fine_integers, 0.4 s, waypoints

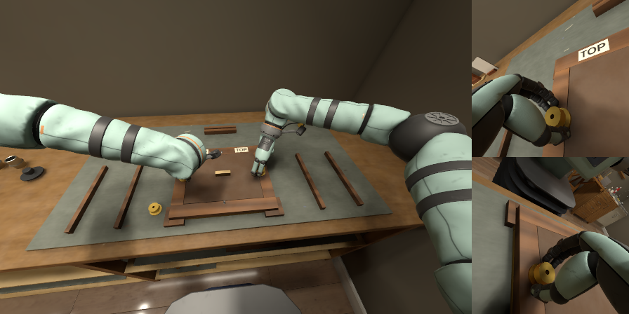R 487 -128 53, 0 1 -100, -79 61 1, 33, tips 12 16 104, 20 62 105, 5 62 105. L 487 121 53, 1 0 -100, -78 -62 0, 33, tips 13 -16 104, 20 -62 105, 5 -62 105. Base. Camera 184 -9 463, 66 -8 -75, -9 -100 2
48716,-12752,5333,-13773,28202,117,3297,1219,1638,10424,2006,6174,10518,512,6215,10518,48671,12094,5268,-28305,13622,-125,3260,1302,-1641,10449,2049,-6151,10536,516,-6170,10512,0,0,0

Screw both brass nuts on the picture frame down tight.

48642,-12717,5287,-14077,28032,-45,3294,1220,1638,10426,2005,6128,10515,510,6221,10515,48555,12176,5286,-28481,13254,32,3277,1284,-1620,10448,2045,-6068,10536,514,-6169,10508,4,13,0
